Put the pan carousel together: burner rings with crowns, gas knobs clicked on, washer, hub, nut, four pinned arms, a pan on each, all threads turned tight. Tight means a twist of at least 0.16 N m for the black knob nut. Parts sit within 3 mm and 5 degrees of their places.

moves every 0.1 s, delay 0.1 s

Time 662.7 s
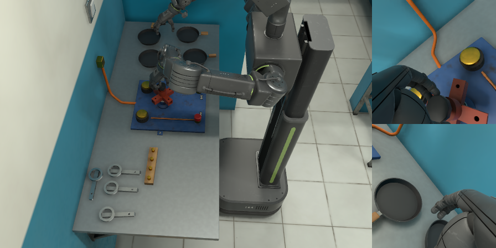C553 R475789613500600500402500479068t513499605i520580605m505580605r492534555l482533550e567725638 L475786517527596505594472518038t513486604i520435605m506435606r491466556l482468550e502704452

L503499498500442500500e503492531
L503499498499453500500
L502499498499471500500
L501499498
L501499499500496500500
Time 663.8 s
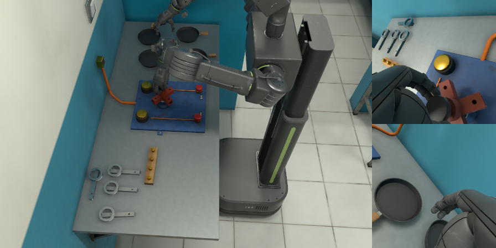C553 R475789614500600500402500479068t513499605i520580605m505580605r492534555l482533550e567725638 L476786517514596523549473583034t513484604i520437605m506437606r491466556l482468550e503702463

Lt500495500i500501500m500503499
Lt501486497i499505499m499507497r500500498l501499499
Lt502479494i499509498m499511497l501500498
Lt502478493i499510497m499512496r500500497
L501499499500502500500t501478493i499512497m500513496l501500498
L501499498500514500500r500500498l501500498e501497498
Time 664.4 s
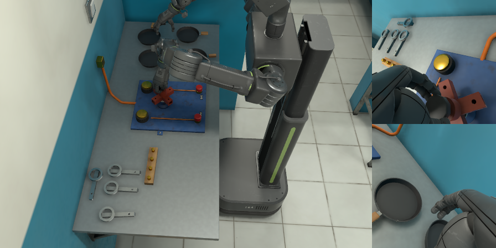C553 R475789614500600500402500479068t513499605i520580605m505580605r492534555l482533550e567725638 L476786517514596523549473583029t513481604i520439605m505439605r491466554l482468548e503703463

L500498499500528500500t501479494r500500498
L499498499500545500500t500481495i499510498m500511497r500500498l500500498
L500498500500557500500t501479494i499511498m500512496r500500498l500500498
L500499501501565500500r500500498e497510467
L500499501501567501500r500500498l500499498e495522463
